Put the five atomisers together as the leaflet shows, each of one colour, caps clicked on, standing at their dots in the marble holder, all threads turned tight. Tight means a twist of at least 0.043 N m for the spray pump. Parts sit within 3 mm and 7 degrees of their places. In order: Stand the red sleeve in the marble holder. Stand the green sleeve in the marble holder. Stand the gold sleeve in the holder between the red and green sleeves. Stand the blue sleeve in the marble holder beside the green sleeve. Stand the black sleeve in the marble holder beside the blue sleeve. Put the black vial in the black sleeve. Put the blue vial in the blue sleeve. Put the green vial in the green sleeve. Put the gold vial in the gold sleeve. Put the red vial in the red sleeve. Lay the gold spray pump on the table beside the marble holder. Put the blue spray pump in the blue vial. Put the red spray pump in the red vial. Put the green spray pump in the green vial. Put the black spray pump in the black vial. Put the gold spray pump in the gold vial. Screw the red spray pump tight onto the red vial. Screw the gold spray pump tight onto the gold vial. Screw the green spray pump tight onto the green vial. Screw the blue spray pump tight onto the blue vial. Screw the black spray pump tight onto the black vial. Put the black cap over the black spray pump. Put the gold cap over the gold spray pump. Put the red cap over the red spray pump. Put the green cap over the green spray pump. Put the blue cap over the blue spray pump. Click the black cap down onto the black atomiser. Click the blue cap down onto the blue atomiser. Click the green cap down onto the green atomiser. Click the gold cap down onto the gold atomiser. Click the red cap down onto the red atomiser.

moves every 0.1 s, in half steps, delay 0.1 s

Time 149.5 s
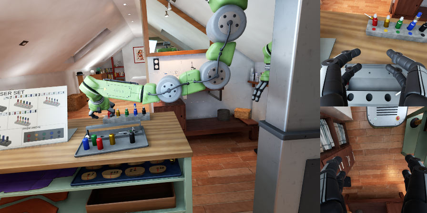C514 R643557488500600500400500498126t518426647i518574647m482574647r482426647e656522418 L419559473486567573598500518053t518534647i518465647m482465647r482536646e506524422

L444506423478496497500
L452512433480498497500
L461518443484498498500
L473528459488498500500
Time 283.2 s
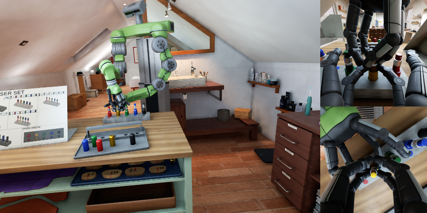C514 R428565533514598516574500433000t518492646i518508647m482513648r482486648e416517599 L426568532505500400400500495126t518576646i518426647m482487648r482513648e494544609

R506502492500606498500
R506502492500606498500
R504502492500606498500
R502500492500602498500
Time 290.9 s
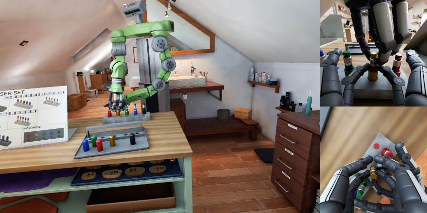C514 R422565528481598489453501588000t518492646i518508647m482513648r482486648e422511610 L426568532505500400400500495126t518576646i518426647m482487648r482512648e494545609

R498502514500606500500
R500502514500606500500
R502502514502606500500
R504502514502608500500
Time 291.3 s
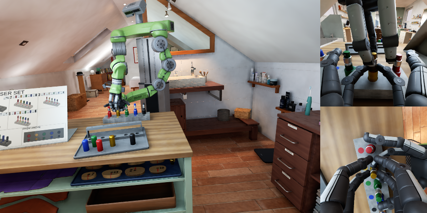C514 R422565531479598504520501598000t518492646i518508647m482514648r482486648e423509604 L426568532505500400400500495126t518576646i518426647m482487648r482512648e494545609

R506502512500608500500
R508502510500606500500
R510502510502608500500
R510502508502608500500e484506484
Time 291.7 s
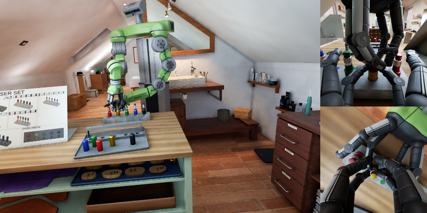C514 R424565533488598518584500554000t518492646i518508647m482514648r482486648e422509598 L426568532505500400400500495126t518576646i518426647m482487648r482512648e494545609

R512502504500606498500e482502494 Le498492500
R512502502500608498500e482514500
R510502500500608498500e482524506 Le498498500
R510502498502606498500e484530514
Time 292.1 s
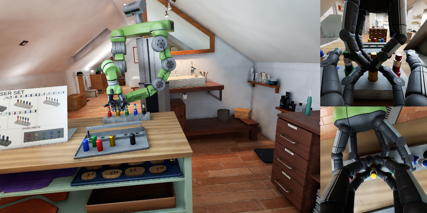C514 R427565533505598521597500477000t518492646i518508647m482514648r482486648e418511597 L426568532505500400400500495126t518576646i518426647m482487648r482512648e494544609

R510502496502606498500 Le498494500
R508502494500606500500
R506502492500608500500
R504502492500606498500
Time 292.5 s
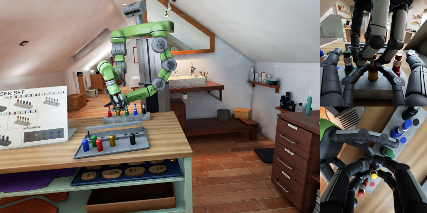C514 R429565531520598509543499410000t518492646i518508647m482514648r482486648e415522602 L426568532505500400400500495126t518576646i518426647m482487648r482512648e494544609

R502500490500606498500
R500502490500604498500
R500502492500588498500
R498500496500564498500
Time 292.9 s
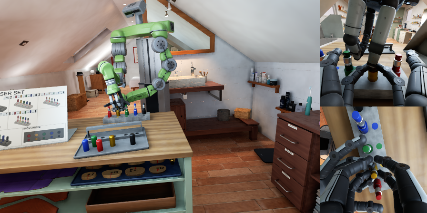C514 R430565529522597494475500403000t518492646i518508647m482513648r482486648e415529605 L426568532505500400400500495126t518576646i518426647m482487648r482512648e494544609

R500500498500536500500
hold
R500500502
hold
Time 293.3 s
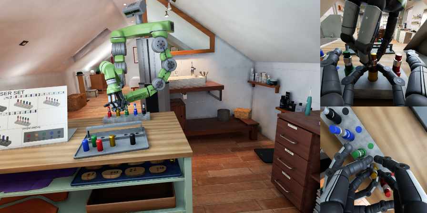C514 R429565528519597488447500415000t518492646i518508647m482514648r482486648e416531607 L426568532505500400400500495126t518576646i518426647m482487648r482512648e494544609

Rm500505500r500496500
Rm500511500r500489500
Rm500513499r500488499
Rm500510500r500489500
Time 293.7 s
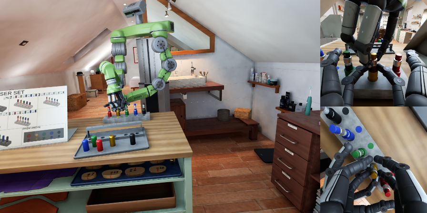C514 R429566528519597488447500415000t518492646i518508647m482517648r482483648e416531607 L426568532505500400400500495126t518576646i518426647m482487648r482512648e494544609

Rm500500499r500499499
Rm500496499r500504499
Rm500495499r500506499
hold
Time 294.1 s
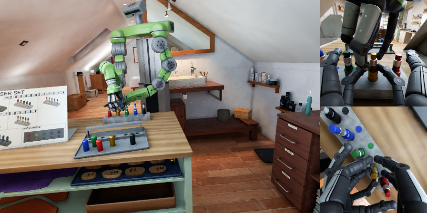C514 R429566528519597488447500415000t518492646i518508647m482523647r482476647e416532607 L426568532505500400400500495126t518576646i518426647m482487648r482512648e494544609

Rm500498500
hold
hold
R502498504498476500500
R504500508498450500500
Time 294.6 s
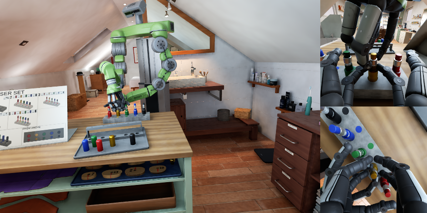C514 R429566528519597488447500415000t518492646i518508647m482520647r482480647e416532607 L426568532505500400400500495126t518576646i518426647m482487648r482512648e494544609

R502500510500426500500
R500498512500408502500
R500498512500400502500
R500498512500396500500
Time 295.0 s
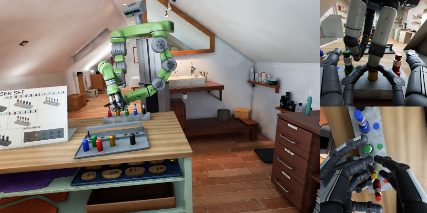C514 R430566530522597499497499400000t518492646i518508647m482520647r482480647e415527604 L426568532505500400400500495126t518576646i518426647m482487648r482512648e494544609

R496498512500396500500
R494498512500398500500
R492498510500396500500
R490498508500400502500
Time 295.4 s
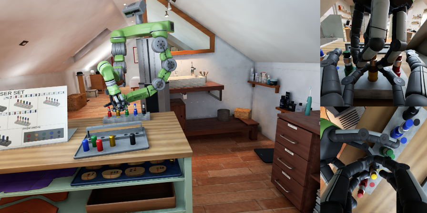C514 R429566533516597516575499433000t518492646i518508647m482520647r482480647e417515598 L426568532505500400400500495126t518576646i518426647m482487648r482512648e494544609

R490498506500416502500
R494498504500438500500
R496500504498466500500
hold
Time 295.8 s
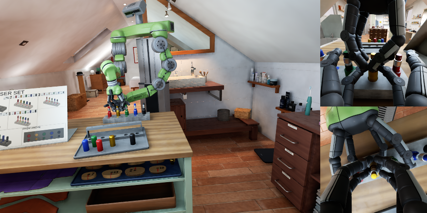C514 R427566533505597522598500480000t518492646i518508647m482520647r482481647e419510597 L426568532505500400400500495126t518576646i518426647m482487648r482512648e494544609

hold
hold
Rm500485497r500515498
hold
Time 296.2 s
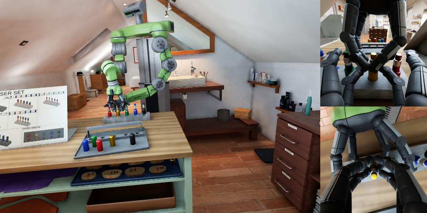C514 R426566534503598521599500485000t518492646i518508647m482520647r482481647e419510597 L426568532505500400400500495126t518576646i518426647m482487648r482512648e494544609

hold
Rm500483495r500516495
Rr500518494
R500500502
hold
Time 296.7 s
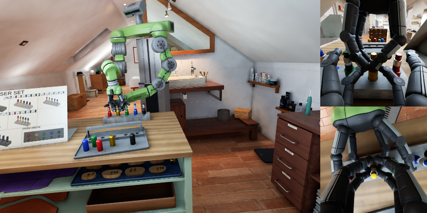C514 R426565534503598521599500485000t518492646i518508647m482514648r482487648e419510597 L426568532505500400400500495126t518576646i518426647m482487648r482512648e494544609

Rm500483494
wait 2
R504500502502520500500
R506500502502546500500
R508502500500570498500e488520508
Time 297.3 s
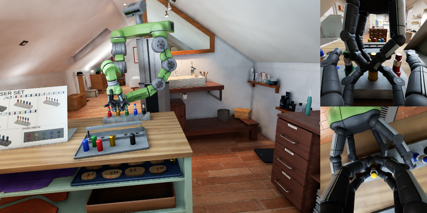C514 R427565533507598521595500469000t518492646i518508647m482514648r482487648e418511597 L426568532505500400400500495126t518576646i518426647m482487648r482512647e494544609

R508502498500586498500e486532512 Le498500500
R508500498500594498500
R508500496500592498500
R506500496500576500500
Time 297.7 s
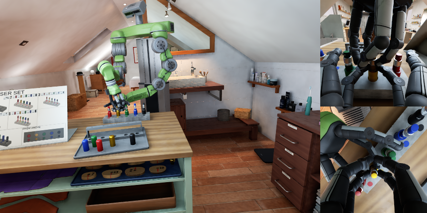C514 R429565532518598513562500422000t518492646i518508647m482514648r482487648e416517599 L426568532505500400400500495126t518576646i518426647m482486649r482512647e494544609

R506500496500558500500
R504500498500532498500 Lr500486494
Lm500519492r500486495
R500500502
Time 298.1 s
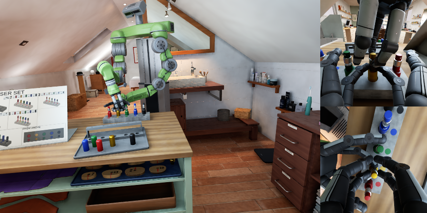C514 R430566531522597507531500405000t518492646i518508647m482514648r482487648e415523601 L426568532505500400400500495126t518576646i518426647m482485649r482511647e494544609

hold
Rm500504500r500496500
Rm500507500r500489500
Rm500510500r500487499
Rm500507500r500488499
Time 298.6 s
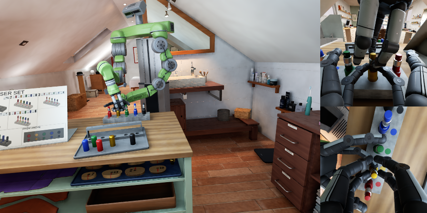C514 R430566531522597507531500405000t518492646i518508647m482518648r482482648e415523602 L426568532505500400400500495126t518576646i518426647m482486649r482512648e494544609

Rm500501499r500499499
Rm500497499r500504500
Rm500497499r500506500
Rm500498499
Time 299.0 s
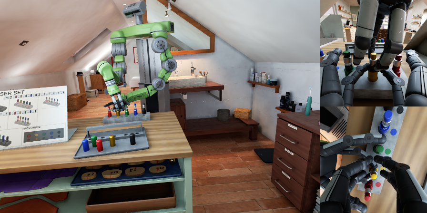C514 R430566531522597507531499405000t518492646i518508647m482521648r482476647e415523602 L426568532505500400400500495126t518576646i518426647m482486648r482512648e494544609

hold
hold
Rm500485497r500516497
hold
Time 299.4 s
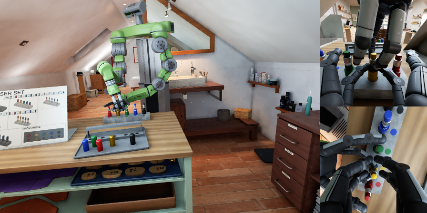C514 R430566531522597507531499405000t518492646i518508647m482517647r482482647e415523602 L426568532505500400400500495126t518576646i518426647m482486648r482512648e494544609

hold
Rm500484496r500517495
Rm500483495r500518494
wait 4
R500500500500518502500
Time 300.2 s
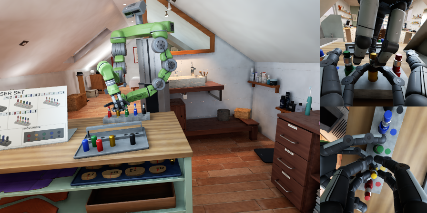C514 R430565531522597507531499405000t518492646i518508647m482514648r482486648e415523601 L426568532505500400400500495126t518576646i518426647m482486648r482512648e494544609

R502500498500538502500
R502500496500556500500
R502500494500568498500
R500500494500572500500
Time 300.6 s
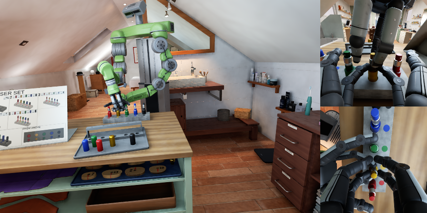C514 R430566530522598501506500400000t518492646i518508647m482514648r482486648e415526603 L426568532505500400400500495126t518576646i518426647m482486649r482512648e494544609

R498498494500572500500
R498498496500562500500
R498498496498546500500
R500500500498524500500
